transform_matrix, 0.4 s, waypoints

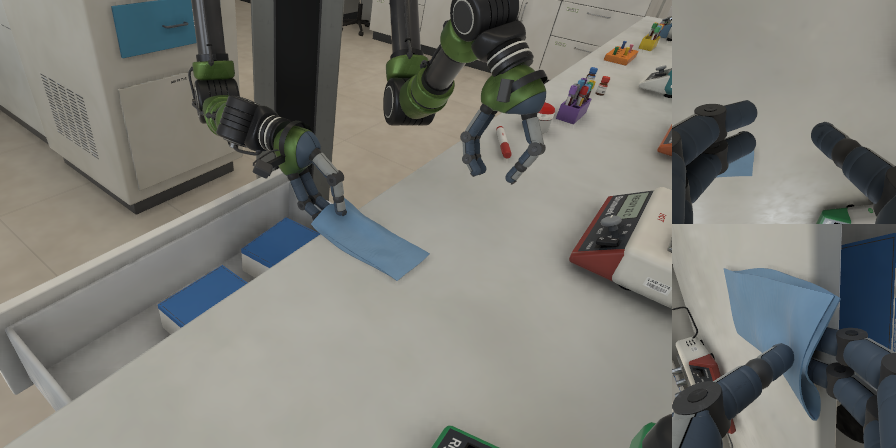R 662 44 192, 58 58 -58, -41 -41 -82, 5, tips 0 -2 145, 12 23 147, -12 17 146. L 672 283 274, 29 -8 -95, 70 69 16, 36, tips 0 27 146, 12 -26 146, -12 -26 147. Camera 1270 -50 616, -79 12 -60, 10 99 7
right matrix: 0.706 -0.408 0.579 0.662 -0.708 -0.408 0.576 0.044 0.001 -0.817 -0.577 0.192; gripper: 0.005; thumb: 0.000 -0.002 0.145; index: 0.012 0.023 0.147; middle: -0.012 0.017 0.146
left matrix: -0.650 0.702 0.290 0.672 0.716 0.694 -0.075 0.283 -0.254 0.159 -0.954 0.274; gripper: 0.036; thumb: 0.000 0.027 0.146; index: 0.012 -0.026 0.146; middle: -0.012 -0.026 0.147

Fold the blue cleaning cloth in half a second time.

right matrix: 0.706 -0.463 0.536 0.665 -0.708 -0.463 0.533 0.048 0.001 -0.756 -0.655 0.203; gripper: 0.000; thumb: 0.000 0.001 0.143; index: 0.012 0.017 0.146; middle: -0.012 0.013 0.145
left matrix: -0.650 0.702 0.291 0.673 0.716 0.694 -0.077 0.283 -0.256 0.158 -0.954 0.274; thumb: 0.000 0.028 0.146; middle: -0.012 -0.027 0.147
